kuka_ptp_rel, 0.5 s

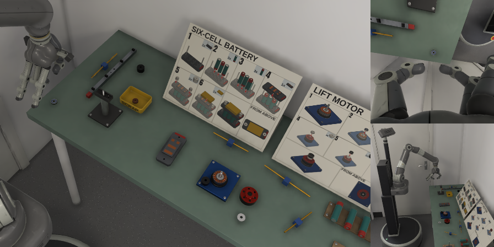R joints -65 36 -50 103 15 66 159, 538 248 937, 1 0 -100, -100 -9 -1, 31, tips 0 -28 158, 30 124 157, 0 26 160, -30 123 159. Torso joints 718. Camera -72 -502 1984, 54 22 -81, 50 -86 10

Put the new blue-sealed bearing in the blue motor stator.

PTP_REL {A1 1.75, A2 6.23, A3 4.12, A4 2.43, A5 9.42, A6 -8.84, A7 0.69}
GRIP(31.5)
SET_ring({ring_x 0.0, ring_y -2.0, ring_z 1.2})
